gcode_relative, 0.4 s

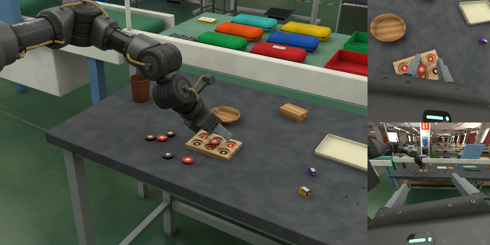R 453 -46 323, -1 100 -7, 97 3 24, 110. L 377 782 53, 36 61 -71, 86 -51 0, 42. Camera 821 -104 641, -47 73 -50, 84 54 0

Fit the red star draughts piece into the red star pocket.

T2 G91 G1 X-17.3 Y-11.4 Z1.6 A0.0 B-0.1 C-0.5 S41.7
